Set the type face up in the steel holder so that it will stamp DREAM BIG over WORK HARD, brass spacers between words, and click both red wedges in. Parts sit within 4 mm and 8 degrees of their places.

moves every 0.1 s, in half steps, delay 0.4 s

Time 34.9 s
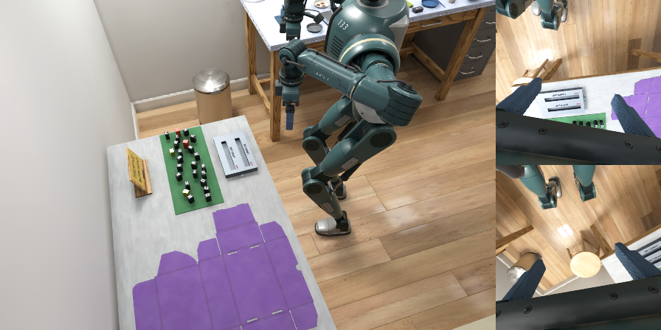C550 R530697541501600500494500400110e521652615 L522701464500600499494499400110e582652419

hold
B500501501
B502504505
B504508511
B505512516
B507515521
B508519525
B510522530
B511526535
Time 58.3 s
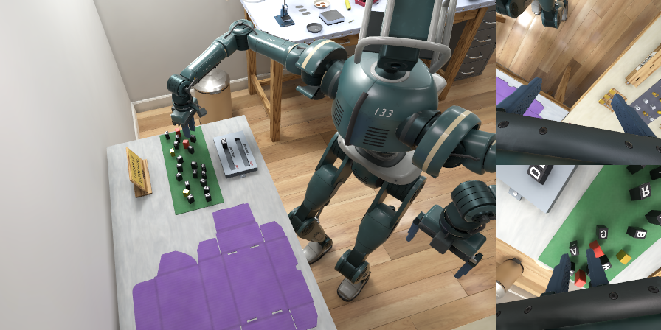C550 R433745493501600499470500405026e486680546 L596701344500600499566499425110e670652355

R470508507501474503500
R487506505502488501500
R496502503
R500500500500500500500
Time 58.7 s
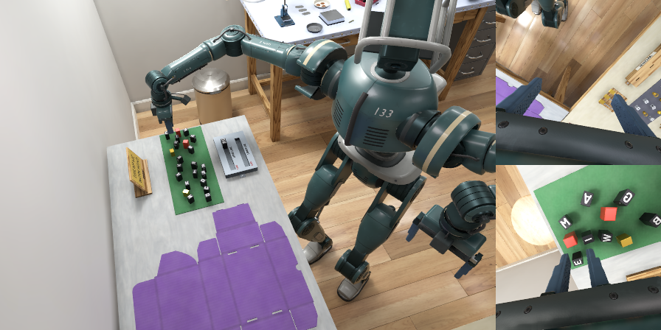C550 R416745498501600499520499402026e479679537 L596701344500600499566499425110e670652355

R501500498
R501502498
R501510498
R499522497
R498530499
R500530500
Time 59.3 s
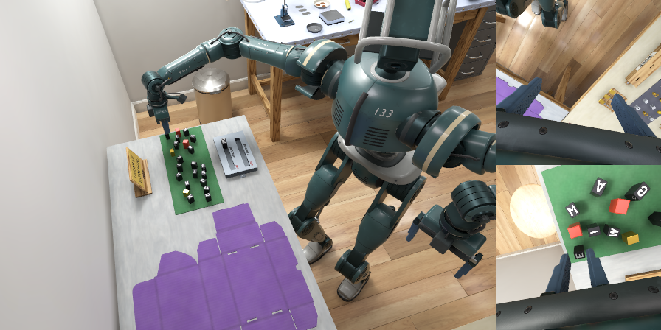C550 R413746498501600500528500404026e478680534 L596701344500600499566499425110e670652355

R502518501
R500506500
hold
hold
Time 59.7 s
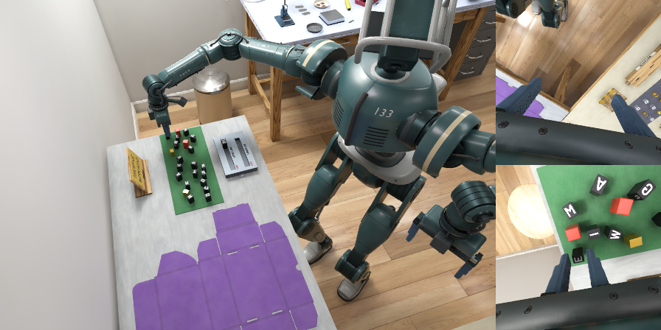C550 R413751498501600500528500404026e477681533 L596701344500600499566499425110e670652355

R499500502500500500483
hold
hold
hold
hold
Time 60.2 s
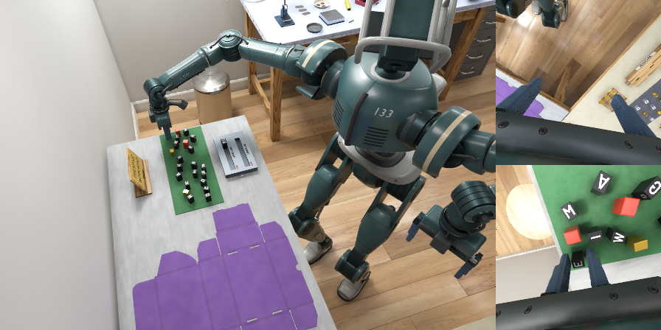C550 R413753498501600500528500404026e477681533 L596701344500600499566499425110e670652355

hold
R500484500
R500468500
R501454498
R504448497500502500500
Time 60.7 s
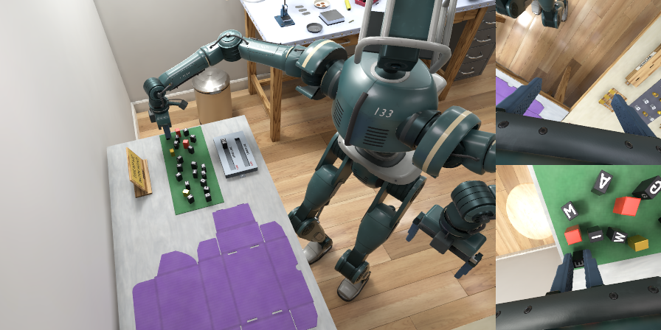C550 R413753498501600500528500404017e477681533 L596701344500600499566499425110e670652355

R512458495500510500500
R527474491500520500500
R546490483500538500500
R568498475500554500500
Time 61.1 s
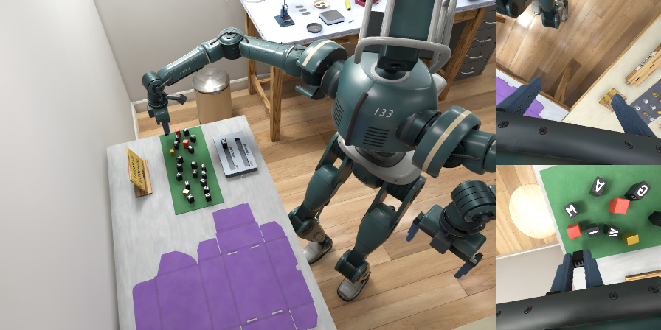C550 R413746498501600500528500404017e478680534 L596701344500600499566499425110e670652355

R587500469500570500500
R600500465498580499500
R606502461498584499500
R606500461498586499500
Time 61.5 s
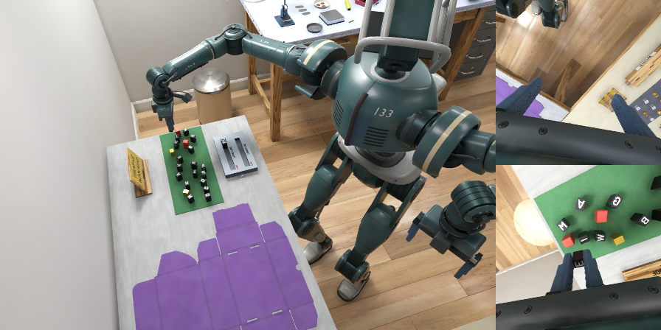C550 R421741495500600500506500400017e480679539 L596701344500600499566499425110e670652355

R604500460499586497500
R601502463499582497500
R589502468499572497500
R576500473498562499500
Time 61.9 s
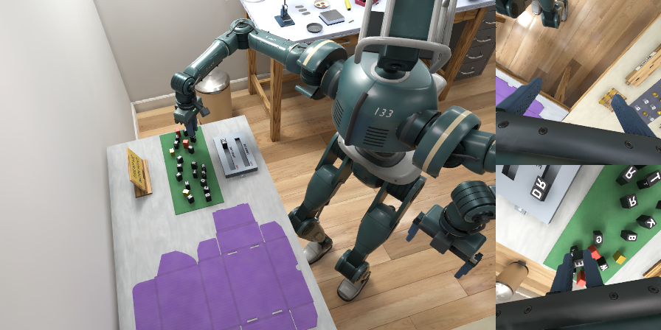C550 R442741488500600500449500414017e487679547 L596701344500600499566499425110e670652355

R552504481500544500500
R530512488501526498500
R514530494501512498500
R505544498
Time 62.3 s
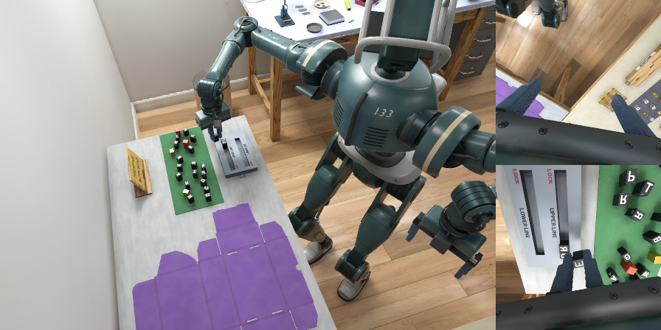C550 R463741480500600499411500455017e490679550 L596701344500600499566499425110e670652355

R500532500
hold
hold
hold
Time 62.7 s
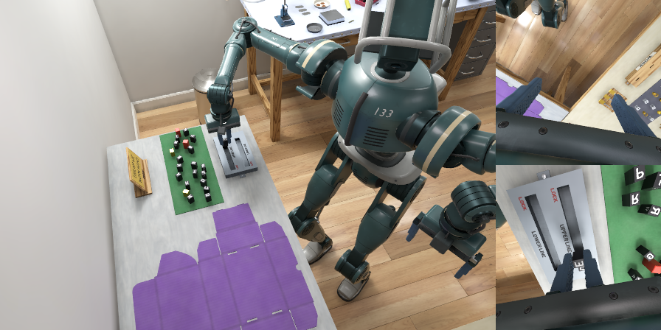C550 R469746478501600500404501471017e490679550 L596701344500600499566499425110e670652355

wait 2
R499502502
R499504502
R499508502
R499510502
R499510502
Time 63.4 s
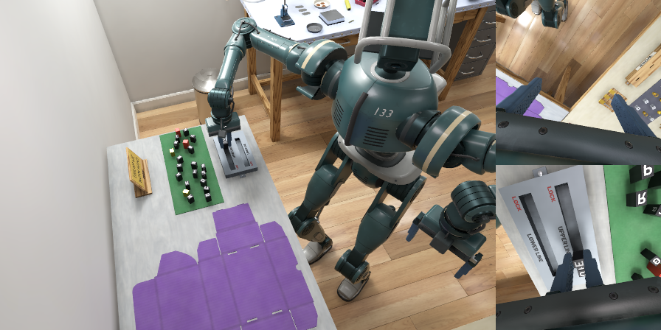C550 R469748478501600500404501471017e489680549 L596701344500600499566499425110e670652355

R499510502
R499510502
R499510502
R499508502
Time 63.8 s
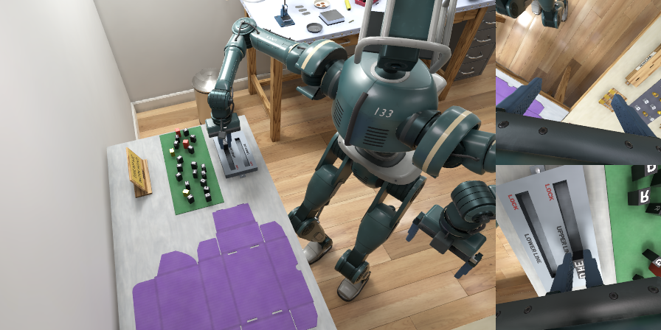C550 R469750479501600500404501471017e489680549 L596701344500600499566499425110e670652355

hold
hold
R500502500500500500510
R500502500500500500509
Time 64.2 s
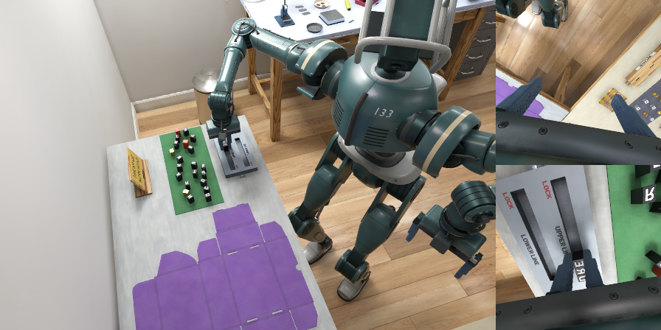C550 R469752479501600500404501471017e489680549 L596701344500600499566499425110e670652355

hold
hold
hold
hold
R500476500
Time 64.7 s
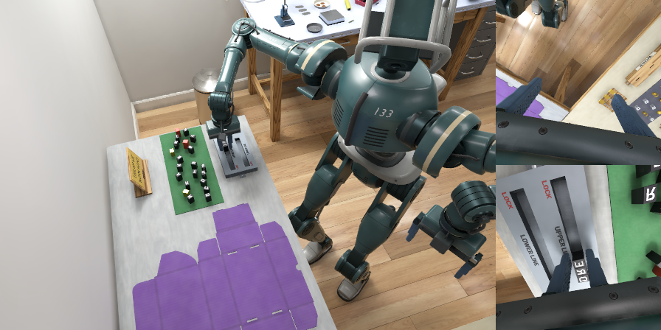C550 R469753479501600500404501471026e489680549 L596701344500600499566499425110e670652355

R499454502
R488462505500506500500
R475482510500516500500
R453494519500528500500
R433498527500538500500
R416502534500548500500
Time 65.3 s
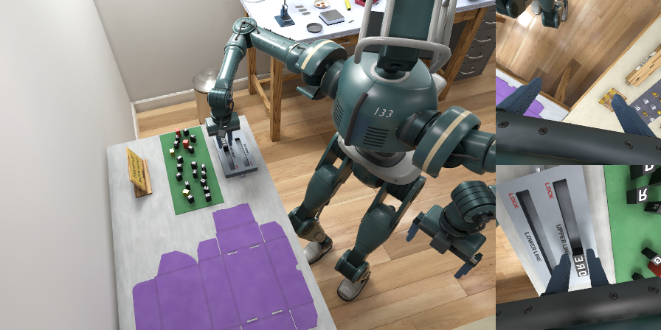C550 R468748479501600500404500471026e490679550 L596701344500600499566499425110e670652355

R408502537500554500500
R414500534500550500500
R429500527499540502500
R450504520501530503500
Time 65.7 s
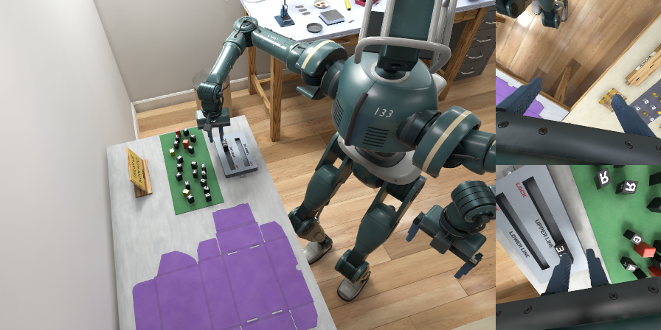C550 R459745483501600500400501491026e490679551 L596701344500600499566499425110e670652355

R471508513502518501500
R487506505
hold
R500502500
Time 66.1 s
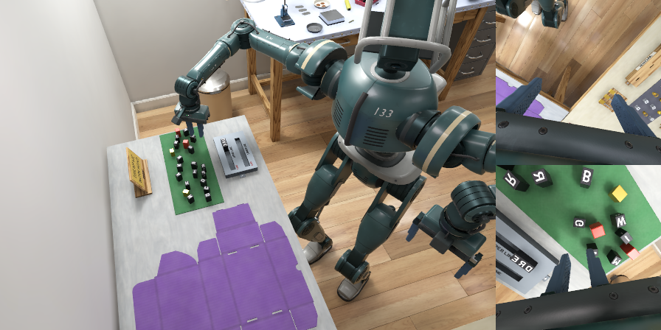C550 R440745490501600499404501527026e488680548 L596701344500600499566499425110e670652355

hold
hold
R500510500
R502520501
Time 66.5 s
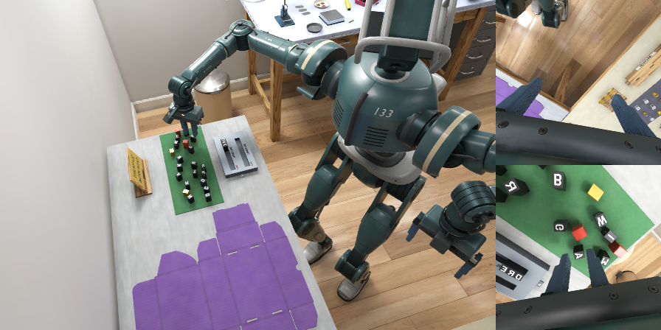C550 R436746492501600500406501535026e487680547 L596701344500600499566499425110e670652355

R502530501500502500500
R500530500
R500520500
hold
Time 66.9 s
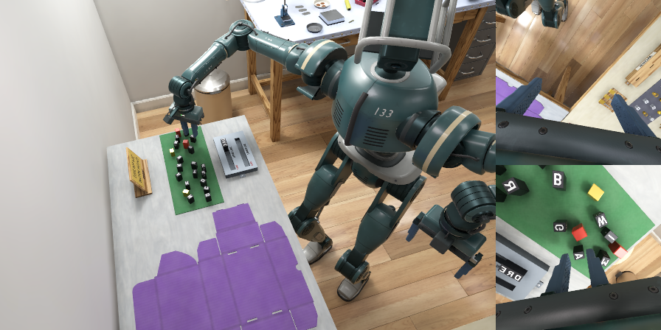C550 R436747492501600500406501535026e487680547 L596701344500600499566499425110e670652355

hold
hold
R500500500500500500483
hold
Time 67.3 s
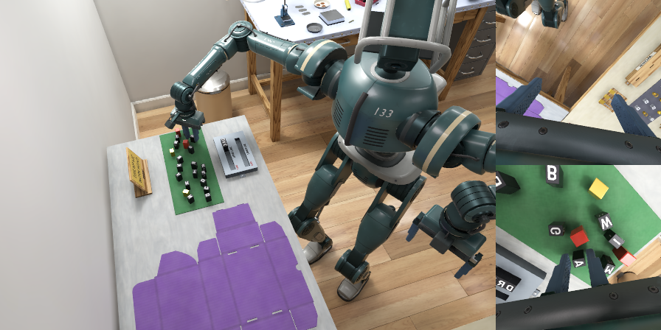C550 R437753492501600500407501536026e486681546 L596701344500600499566499425110e670652355

hold
hold
hold
hold
hold
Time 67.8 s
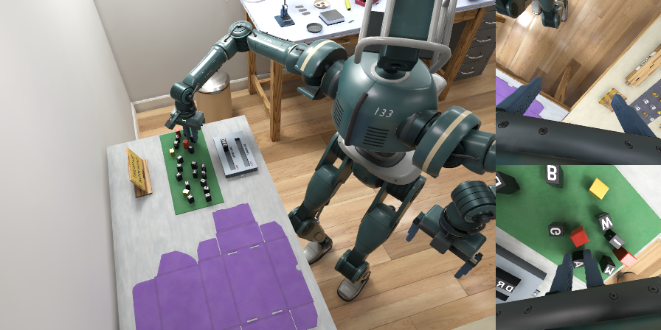C550 R437753492501600500407501536017e486681546 L596701344500600499566499425110e670652355

hold
R500486500
R500468500
R500452500
R503448499500498500500
R512458495500492500500
R526476488500486500500
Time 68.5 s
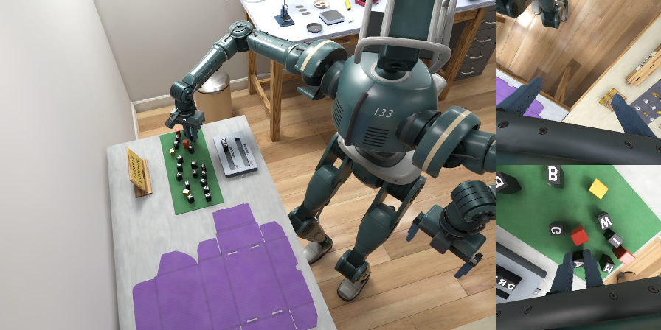C550 R437751492501600500407501536017e486681546 L596701344500600499566499425110e670652355

R548490475500474500500
R567496464500462500500
R587500456500452500500
R596500449501446498500
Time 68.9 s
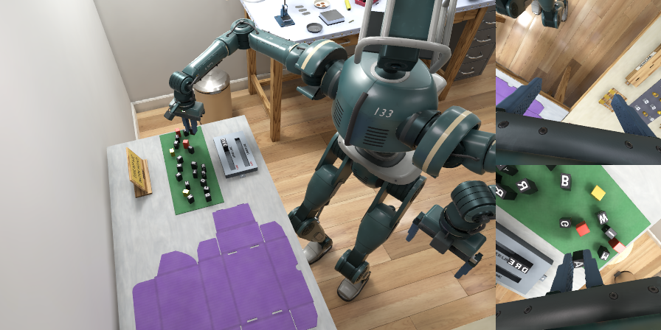C550 R438742491500600499405500531017e488680548 L596701344500600499566499425110e670652355

R591500451501448498500
R576500459498458499500
R551506474498472499500
R529514486499482497500
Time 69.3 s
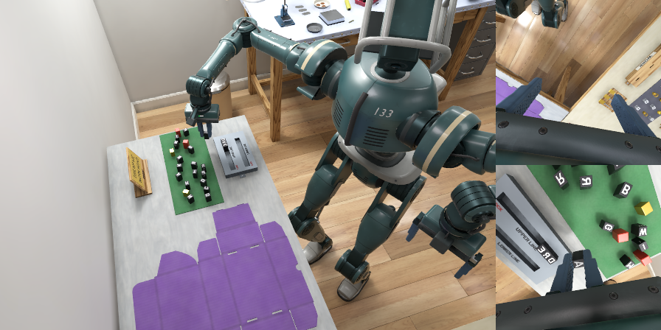C550 R455741483500600500400500501017e489679550 L596701344500600499566499425110e670652355

R512530493
R504542497500498500500
R500530500
R500510500
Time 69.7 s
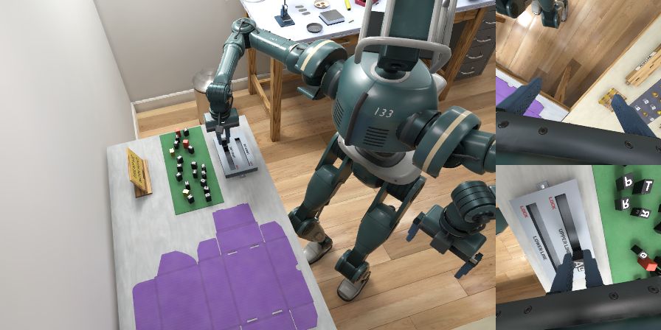C550 R469742475500600499404500473017e488679548 L596701344500600499566499425110e670652355

hold
hold
R499500502
R499502502
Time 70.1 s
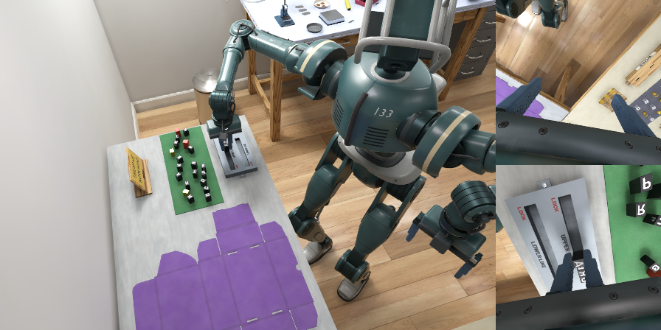C550 R470748475501600499404500471017e487680547 L596701344500600499566499425110e670652355

R499506502
R499510502
R499510502
R499510502
R499510502
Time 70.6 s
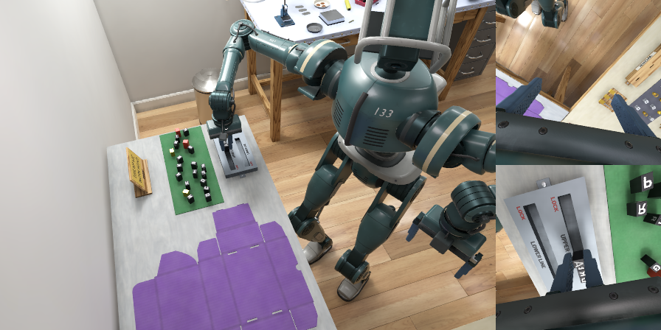C550 R470749475501600499404500471017e487680547 L596701344500600499566499425110e670652355

R499512502
R499510502
hold
hold
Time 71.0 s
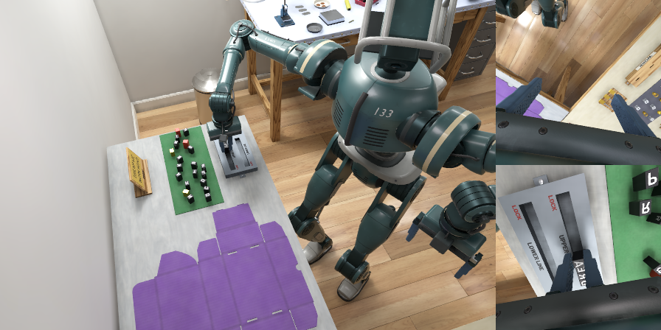C550 R470751475501600499404500471017e487681547 L596701344500600499566499425110e670652355

R500500500500500500510
R500500500500500500505
hold
hold
hold
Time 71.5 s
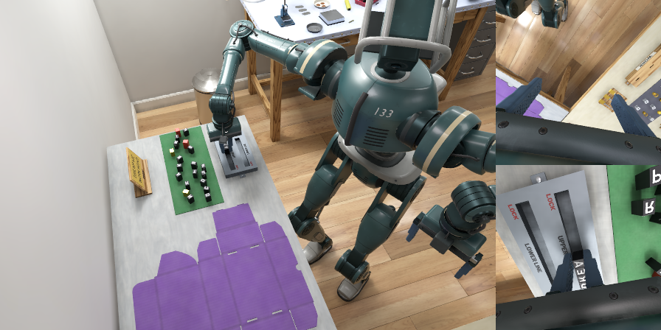C550 R470752476501600499404500471017e487681547 L596701344500600499566499425110e670652355

hold
R500476500
R499456502500502500500
R489464508500510500500
R477484515500520500500
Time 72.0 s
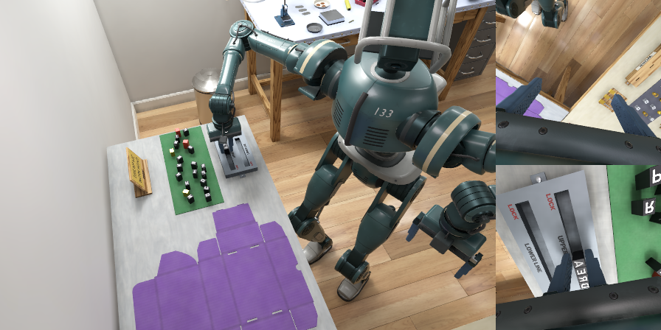C550 R470752476501600499404500471022e487681547 L596701344500600499566499425110e670652355

R455494527500538500500
R438498541500554500500
R423500551500568500500
R412500557500580500500
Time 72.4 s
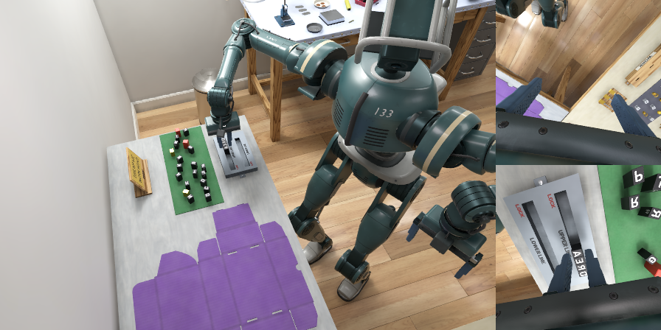C550 R468746477501600499403500476022e488680549 L596701344500600499566499425110e670652355

R406500560500584500500
R407500561502582501500
R420502554502572501500
R434502543500558500500
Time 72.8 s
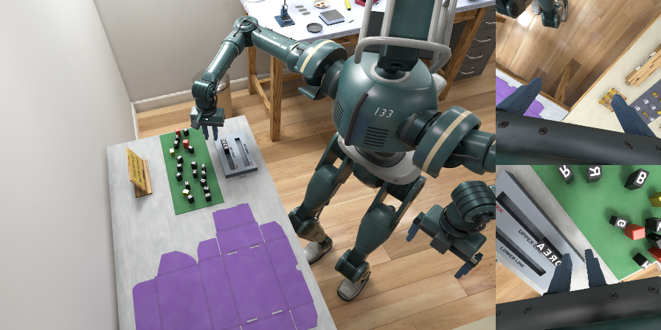C550 R453745486501600499402501520022e491679551 L596701344500600499566499425110e670652355

R455504529500540500500
R472508515502524501500
R488506507502510501500
hold
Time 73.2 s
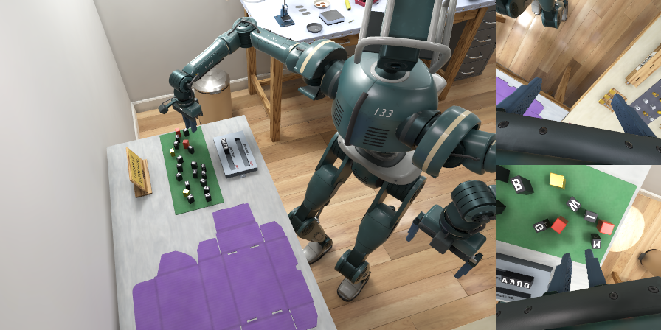C550 R435745498501600499430501571022e489679550 L596701344500600499566499425110e670652355

R500500500499500502500
hold
hold
R501512498
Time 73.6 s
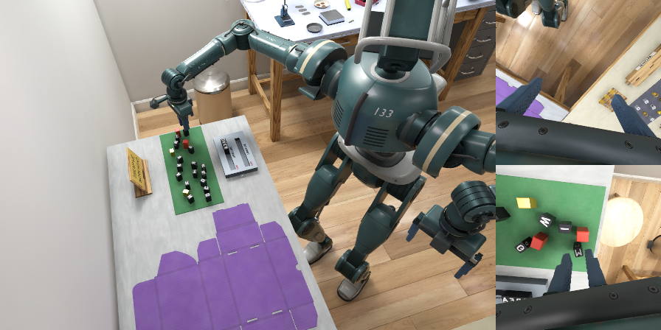C550 R429746502501600500442501581022e488680548 L596701344500600499566499425110e670652355

R500524500
R500530500501500498500
R500530500
R500520500
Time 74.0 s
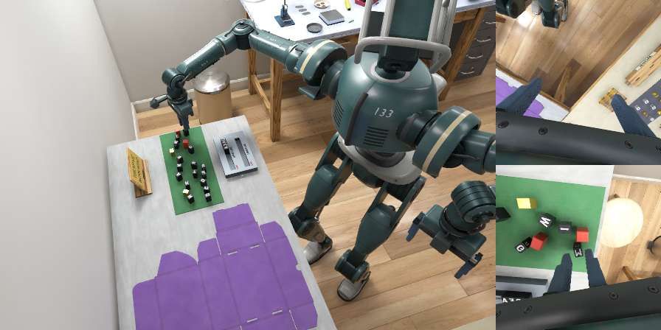C550 R429747502500600499442501581022e488680548 L596701344500600499566499425110e670652355

hold
hold
hold
R500500500500500500487
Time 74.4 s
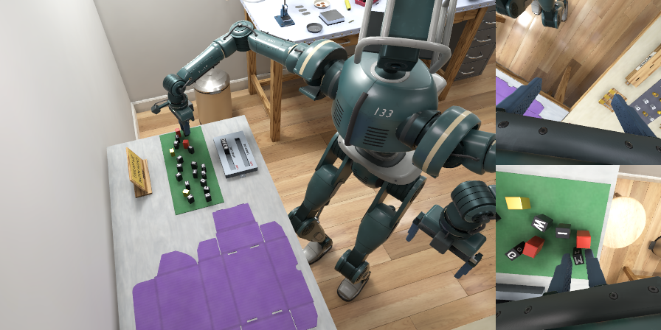C550 R429753501501600499442501581022e487681547 L596701344500600499566499425110e670652355

hold
hold
hold
hold
R500500500500500500495
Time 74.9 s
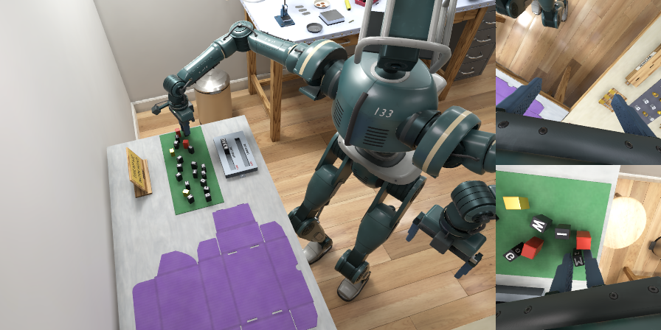C550 R429753501501600499442501581014e487681547 L596701344500600499566499425110e670652355

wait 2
R500494500
R502490501
R504490502
R508494502
R508500502
R504506500
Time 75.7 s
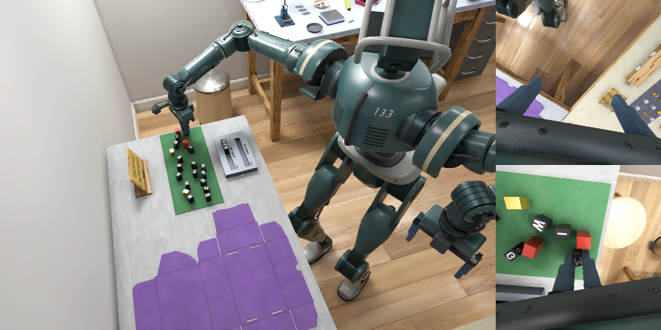C550 R429753501501600499442501581013e487681547 L596701344500600499566499425110e670652355

R502508501
R500508500
hold
hold
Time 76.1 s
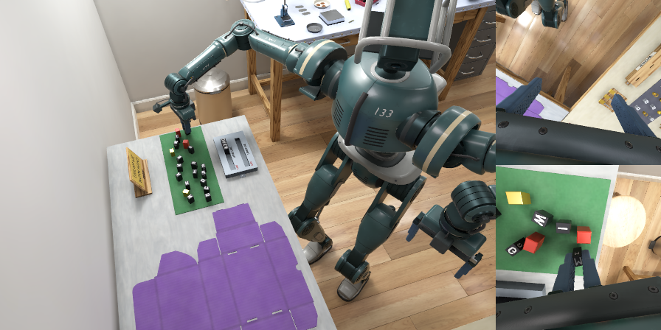C550 R431752502501600499442501581013e488681548 L596701344500600499566499425110e670652355

hold
R500500500499500502510
hold
hold
hold
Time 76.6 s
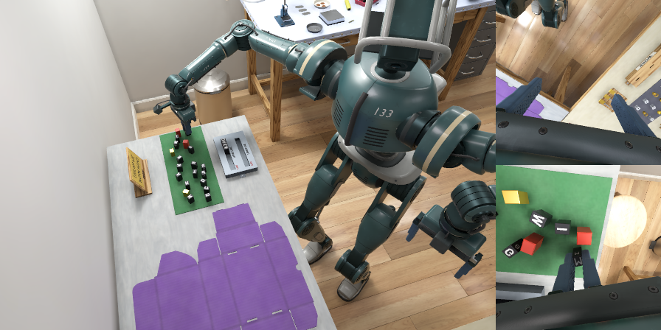C550 R431753502501600499442501581013e488681548 L596701344500600499566499425110e670652355

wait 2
R500472500
R500450500
R500460500501510498500
R500482500501522498500
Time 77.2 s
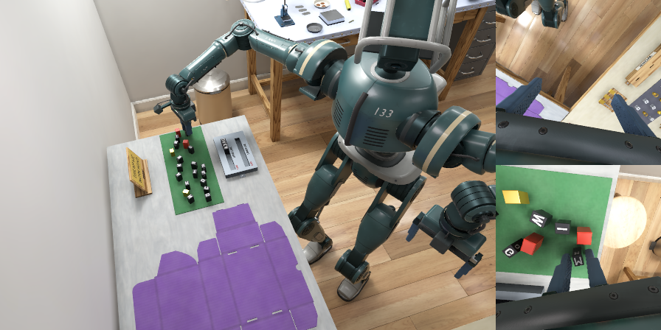C550 R431753502500600499442501581023e488681548 L596701344500600499566499425110e670652355

R500494500500538500500
R499498502500554500500
R499500502500570500500
R499502502500580500500
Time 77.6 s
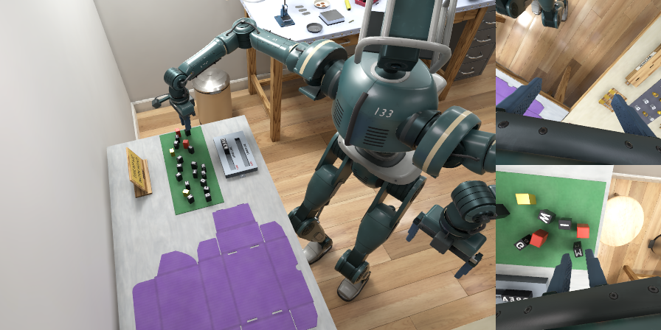C550 R431746502500600499444501583023e489680549 L596701344500600499566499425110e670652355

R499500502500584500500
R499500502500584500500
R499500502500586500500
R498500504500584500500
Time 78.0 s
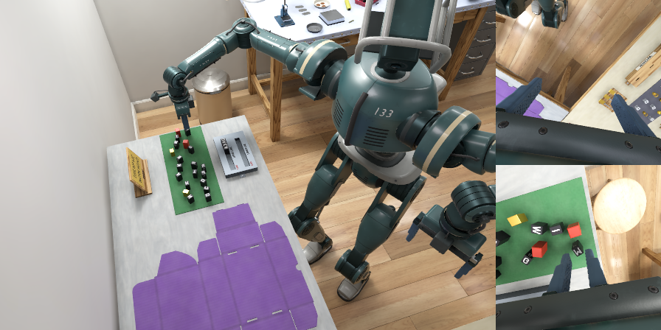C550 R431745502501600499480501598023e489680549 L596701344500600499566499425110e670652355

R498500504500574500500
R499500502500562500500
R498504499500542500500
R498508499500524500500
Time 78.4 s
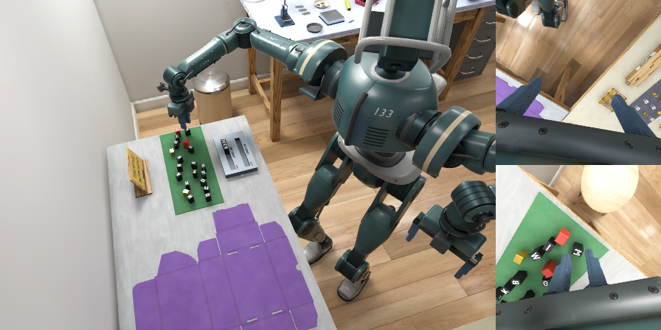C550 R430745502500600499542501591023e489680549 L596701344500600499566499425110e670652355

R500508500500512500500
hold
hold
hold
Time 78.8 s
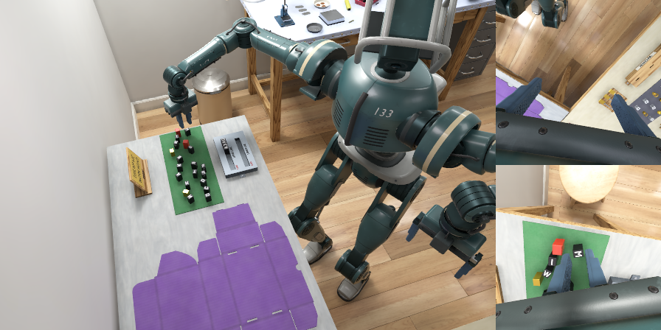C550 R430746503500600499578500562023e489680549 L596701344500600499566499425110e670652355

R500510500
R500520500500498500500
R498528499
R500530500
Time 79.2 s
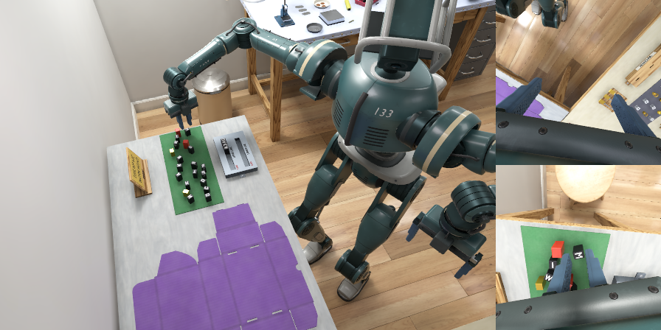C550 R430747503500600499582500558023e489680549 L596701344500600499566499425110e670652355

R500520500
hold
hold
hold
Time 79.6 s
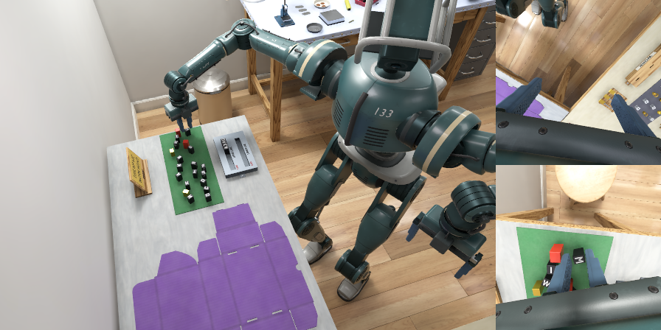C550 R430751503500600499581500559023e488680549 L596701344500600499566499425110e670652355

R500500500500500500486
hold
hold
hold
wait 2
